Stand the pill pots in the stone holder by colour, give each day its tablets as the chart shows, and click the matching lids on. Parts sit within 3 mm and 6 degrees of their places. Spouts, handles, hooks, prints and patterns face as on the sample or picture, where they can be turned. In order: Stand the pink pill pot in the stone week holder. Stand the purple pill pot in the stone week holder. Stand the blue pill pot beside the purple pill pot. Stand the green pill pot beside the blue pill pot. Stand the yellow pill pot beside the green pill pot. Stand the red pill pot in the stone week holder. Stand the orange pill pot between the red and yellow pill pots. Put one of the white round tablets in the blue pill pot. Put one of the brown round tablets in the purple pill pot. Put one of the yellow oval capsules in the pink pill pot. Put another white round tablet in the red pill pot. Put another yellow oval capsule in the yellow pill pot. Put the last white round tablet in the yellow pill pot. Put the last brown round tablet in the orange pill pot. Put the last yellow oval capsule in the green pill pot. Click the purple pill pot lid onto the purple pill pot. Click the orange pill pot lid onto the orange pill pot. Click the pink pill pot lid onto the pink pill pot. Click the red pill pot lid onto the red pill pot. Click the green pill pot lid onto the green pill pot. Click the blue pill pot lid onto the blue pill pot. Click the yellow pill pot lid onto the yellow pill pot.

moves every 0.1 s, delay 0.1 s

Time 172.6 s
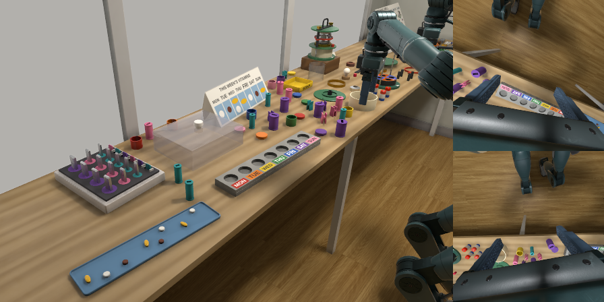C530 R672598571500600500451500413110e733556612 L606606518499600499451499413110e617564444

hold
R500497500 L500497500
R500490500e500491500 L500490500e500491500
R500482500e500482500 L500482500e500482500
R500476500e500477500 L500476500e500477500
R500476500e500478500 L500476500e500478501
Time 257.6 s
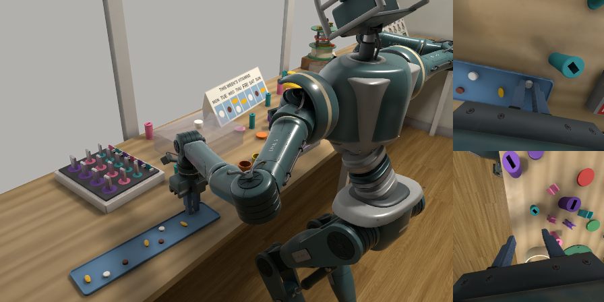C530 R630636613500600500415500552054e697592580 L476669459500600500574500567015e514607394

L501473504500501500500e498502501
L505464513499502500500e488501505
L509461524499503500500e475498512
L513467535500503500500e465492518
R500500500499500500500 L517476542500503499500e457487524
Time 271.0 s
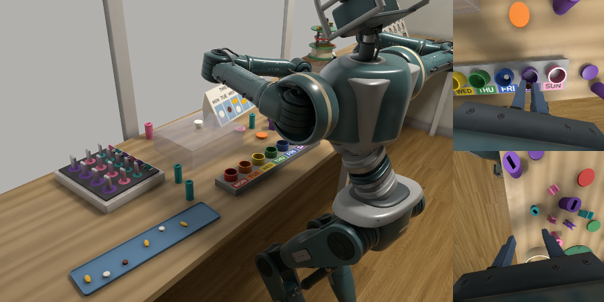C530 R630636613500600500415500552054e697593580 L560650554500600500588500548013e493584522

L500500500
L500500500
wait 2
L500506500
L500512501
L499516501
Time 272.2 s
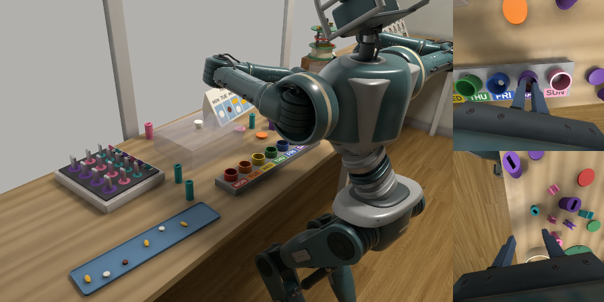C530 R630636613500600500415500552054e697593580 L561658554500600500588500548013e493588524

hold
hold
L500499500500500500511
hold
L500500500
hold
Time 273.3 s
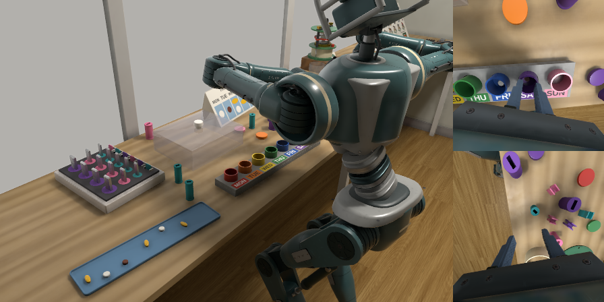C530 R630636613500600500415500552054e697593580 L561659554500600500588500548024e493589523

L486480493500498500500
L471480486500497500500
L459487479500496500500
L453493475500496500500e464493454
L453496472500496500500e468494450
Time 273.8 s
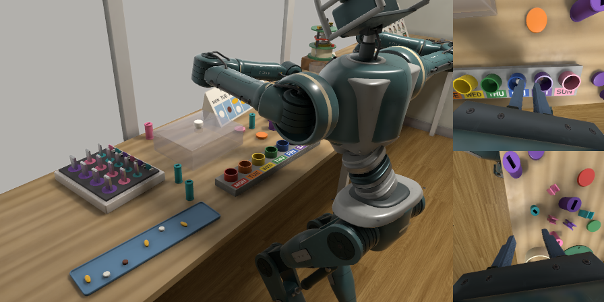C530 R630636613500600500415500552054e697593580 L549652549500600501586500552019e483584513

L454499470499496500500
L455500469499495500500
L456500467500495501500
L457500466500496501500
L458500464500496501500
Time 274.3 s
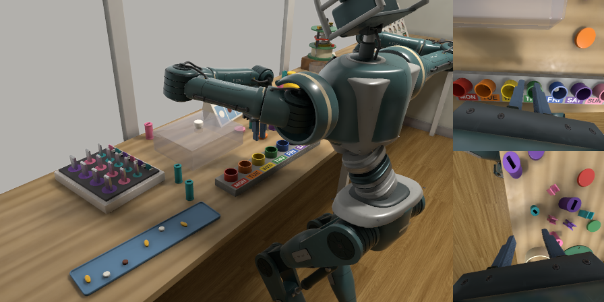C530 R630636613500600500415500552054e697592580 L525651532500600501581499559019e468584482

L460500463499495500500e497505432
L461500461499495500500e504506430
L463500460500496500500e512510431
L465500458500496501500
L466500457500495501500
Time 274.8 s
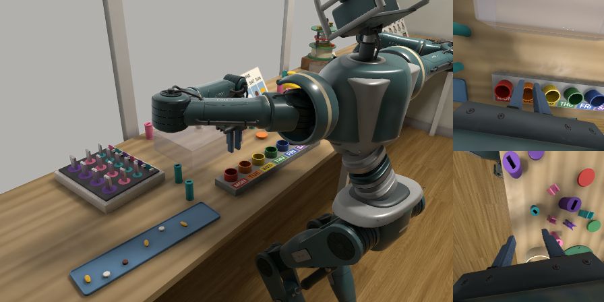C530 R630636613500600500415500552054e697593580 L503651511501600501576499565019e469588444

L468500455499495501500
L469500454499495500500
L471500453499495500500
L473500453500496501500e545519454
L475501451500496501500
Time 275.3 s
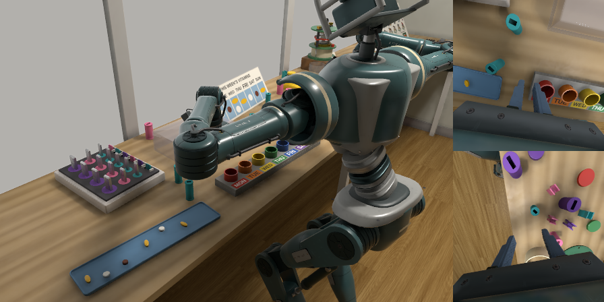C530 R630636613500600500415500552054e697593580 L487650487501600500570499571019e487597411

L477501450499495500500
L479503449499495500500
L480505449499495501500e544509477
L482511450499496501500e540509483
L485516454500496500500e536507487
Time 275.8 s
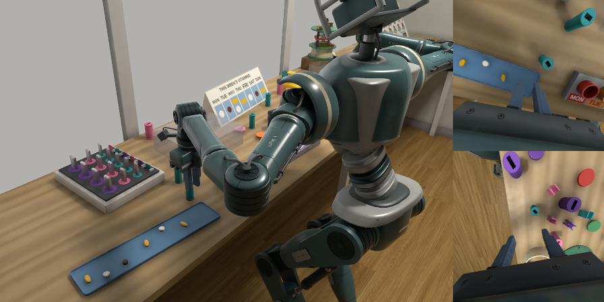C530 R630636613500600500415500552054e697592580 L475652460500600500564499577019e512604394

L491518469500497500500
L495516484
L498511494499499500500
L499506497
hold
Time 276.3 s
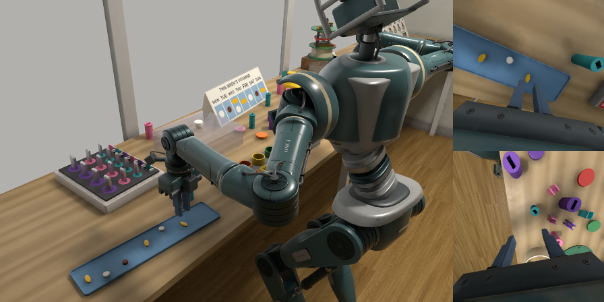C530 R630636613500600500415500552054e697592580 L471660445500600500560500580019e523606391

L500501500
hold
hold
hold
L500506500500500501500
L500513500
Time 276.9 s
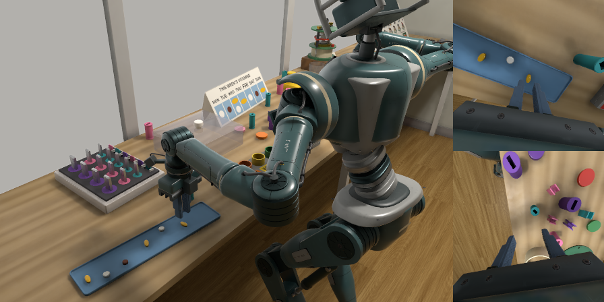C530 R630636613500600500415500552054e697592580 L471661445500600500560500580019e523606391

L500517500
L500518501e499504501
L500514501
L500509500
hold
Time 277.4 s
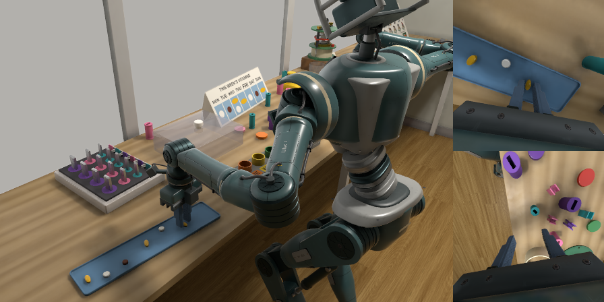C530 R630636613500600500415500552054e697592580 L471669445500600500560500580019e523607391

L500501500
hold
hold
L500500500500500500489
hold
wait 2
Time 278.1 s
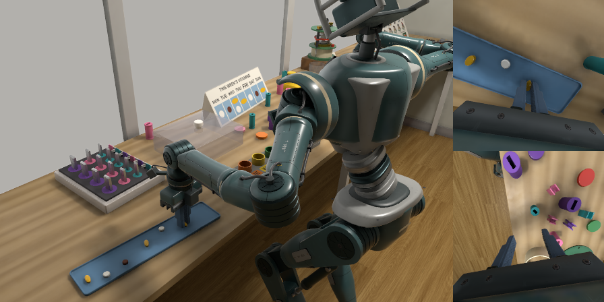C530 R630636613500600500415500552054e697592580 L471670445500600500560500580011e523607391

hold
L500500500500500500497
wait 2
L500487501500502500500
L501473504500506500500
L505463514500510500500e492498502
L508460525500513500500e482500506
L511467536500515500500e471498511
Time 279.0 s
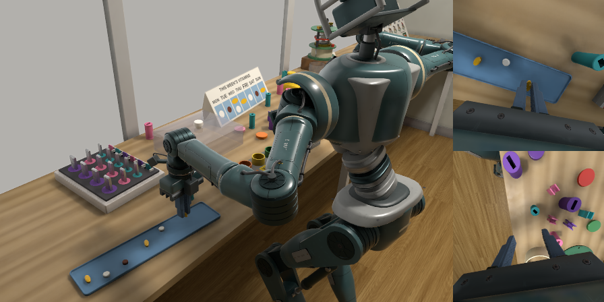C530 R630636613500600500415500552054e697592580 L472660448500600500566500575010e521605391

L515477544500516500500e463493515
L517486549500516499500e457492519
L519492550500515499500
L521496550500515500500
L523499549500516500500
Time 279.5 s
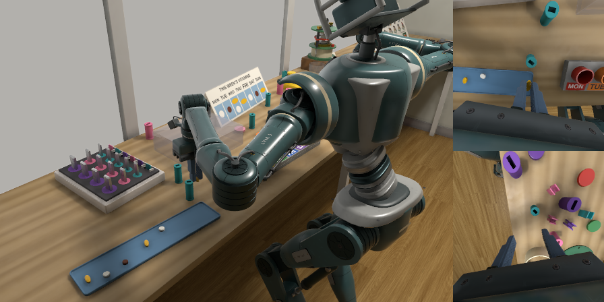C530 R630636613500600500415500552054e697593580 L479648471500600500585500553010e501602400

L525500549501516499500
L526501548501515499500
L528500547500515500500
L529500546500515500500
L531500545501516499500e472482562
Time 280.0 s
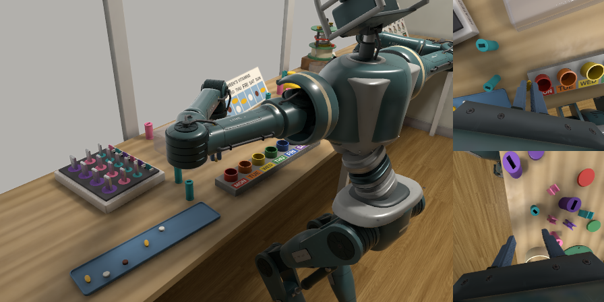C530 R630636613500600500415500552054e697593580 L493648497500600499596501527010e477593424

L532500544501515499500
L533499543501515500500
L535500542501516500500
L536500540501516500500
L538500539500515499500e505491567
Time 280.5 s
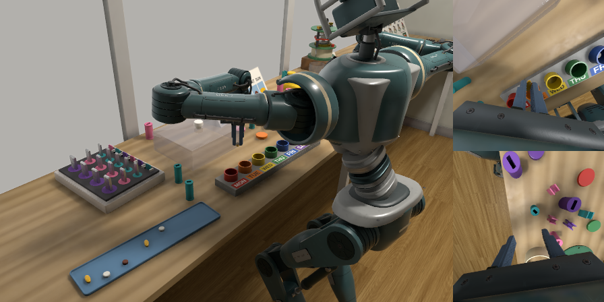C530 R630636613500600500415500552054e697592580 L510648521500600500600500498010e466585460

L540499538500515499500
L540499536501516500500
L542500534501516500500
L543500533500515500500
L544500532500515499500
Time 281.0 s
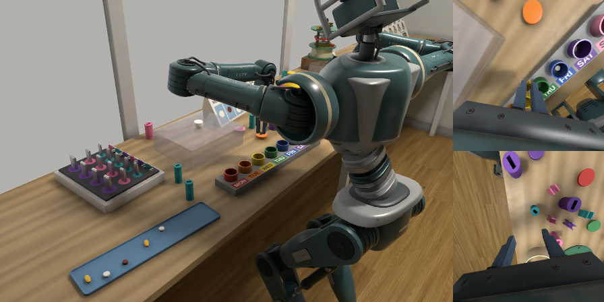C530 R630636613500600500415500552054e697592580 L531648541500600500595500469010e473582495

L545500531501516499500e531499546
L546501529501516500500
L547501528501515500500
L548502526500515499500
L546503523500515499500
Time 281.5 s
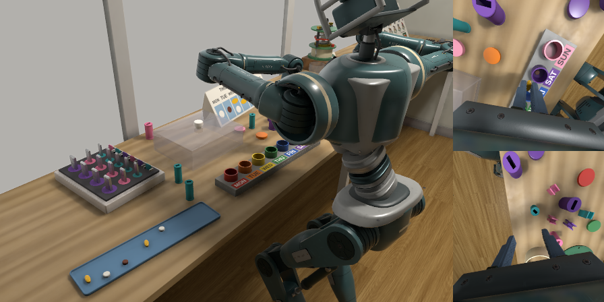C530 R630636613500600500415500552054e697593580 L556648558500600500583500444010e491583521

L534505517501511500500
L521506511501506500500
L510505505
L505503503500501499500
L502501501500501500500
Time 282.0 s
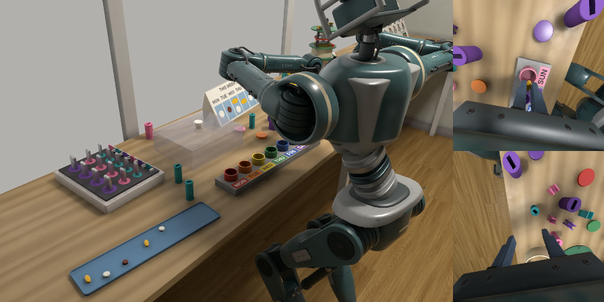C530 R630636613500600500415500552054e697593580 L572650566500600500572500431010e505585532

hold
hold
hold
hold
L500506501
L499512501
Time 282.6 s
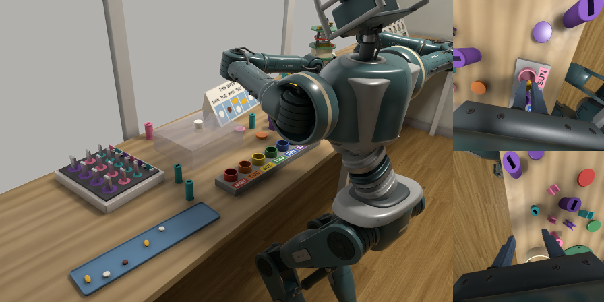C530 R630636613500600500415500552054e697593580 L573651566500600500571500430010e506586532

L499515501
L499515500
L500512500
L500508500
L500504500
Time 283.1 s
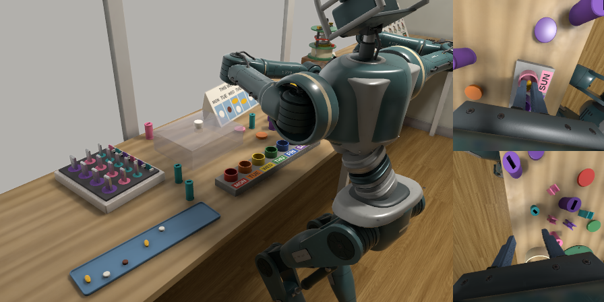C530 R630636613500600500415500552054e697593580 L572658566500600500571500430010e506589532

hold
L500500500
hold
L500500500500500500511
hold
hold
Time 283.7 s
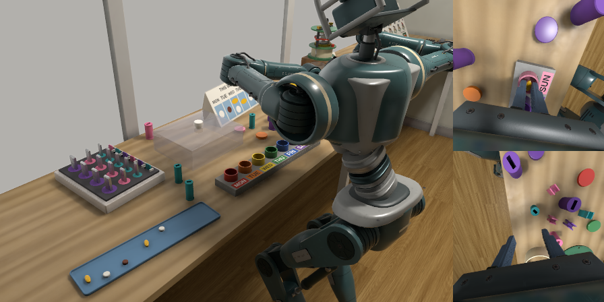C530 R630636613500600500415500552054e697593580 L572659566500600500571500430016e506590532

hold
hold
hold
hold
L500487500
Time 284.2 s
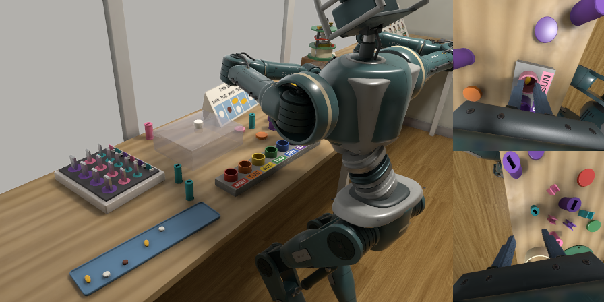C530 R630636613500600500415500552054e697593580 L572659566500600500571500430021e506590532

L500474500
L500470500
L500475500
L500486500
hold
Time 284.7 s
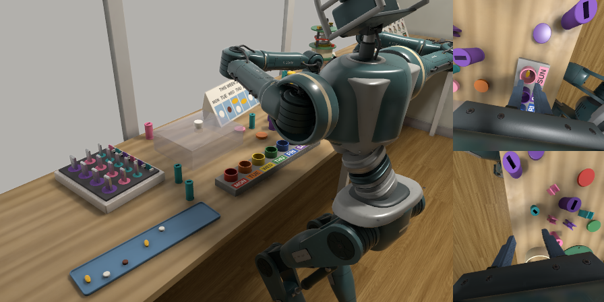C530 R630636613500600500415500552054e697593580 L572647566500600500571500430021e506584532

hold
L500500500
B499500501
B495505507
B488512519
B479520531
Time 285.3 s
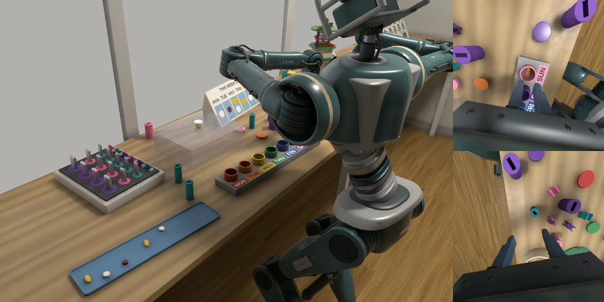C530 R628637612500600499414500551054e696593580 L571647564500600499572500431021e505584530

B473526539
B471528542
B473525538
B479519530
B488512519
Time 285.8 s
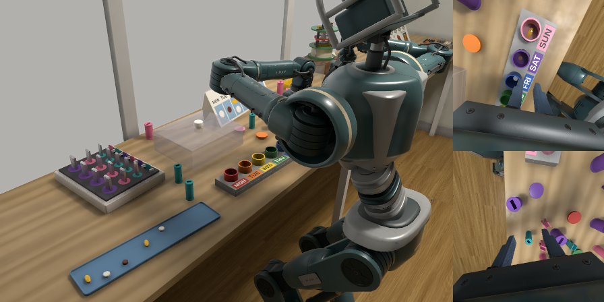C530 R610636595500600500408500538054e682593574 L560646540500600500581500442021e500584499

hold
hold
hold
hold
hold
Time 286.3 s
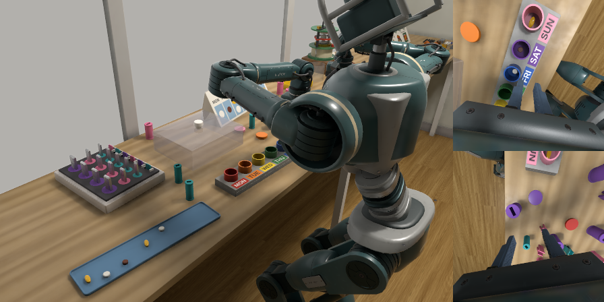C530 R608636594500600500407500536054e679593573 L559646537500600500582500443021e499584492

hold
L491501490500498500503
L480501479500496500500
L470501469500493500500
L465502464500492500500
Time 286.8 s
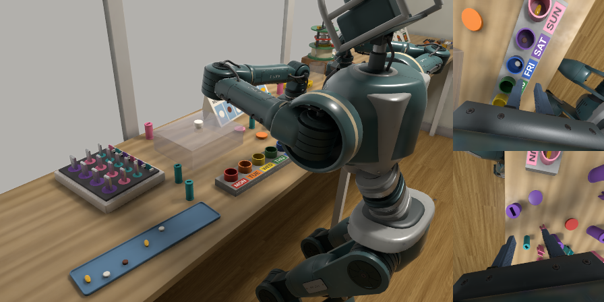C530 R607636593500600500407500536054e679593573 L553647531500600500585500447024e495583488

L462502461500491500500
L462502460500491500500
L462502459499491500500
L462502459499491501500
L462502460499490501500
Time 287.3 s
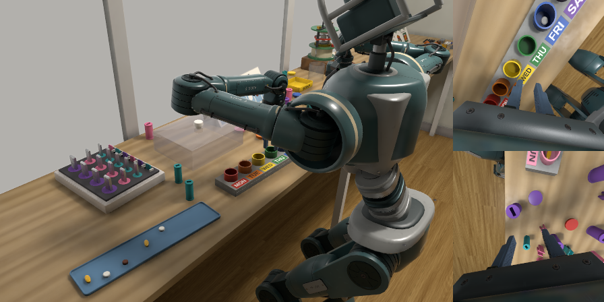C530 R607636593500600500407500536054e679593573 L533648510501600500592500462024e478583464

L462502461499490500500e484500438
L462502461500491500500e490501435
L462502461500491500500e496504433
L462502460499491501500e502505434
L462502460499491501500
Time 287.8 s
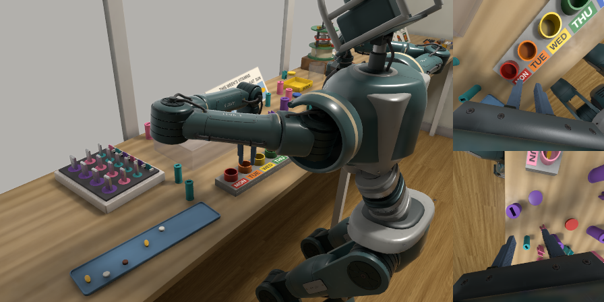C530 R607636593500600500407500536054e679593573 L513649489501600501598500479024e471585430

L462502460499491500500
L462502461500491500500
L462502461500490501500
L462502461500490501500
L461502460499491500500
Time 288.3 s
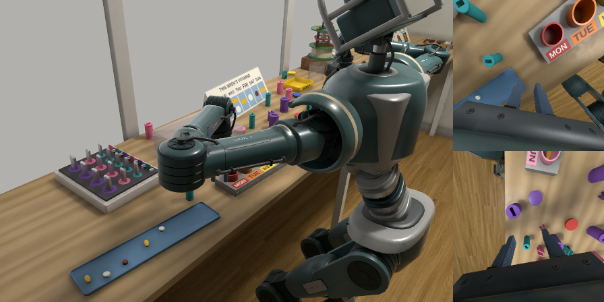C530 R607636593500600500407500536054e679593573 L492650467500600501600500496024e480590395

L462502461499491500500
L462502461500491501500
L462502460500491501500
L462502460500490500500
L461502461499490500500
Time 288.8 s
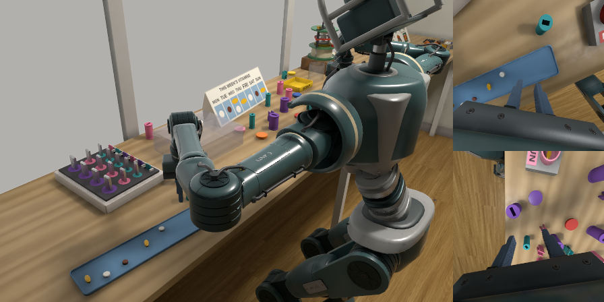C530 R607636593500600500407500536054e679593573 L472651445500600500599500513024e495595375

L462502461499491501500e516506489
L462502461500491501500e513507491
L462502461500491500500
L462502461500491500500
L462503461500491501500
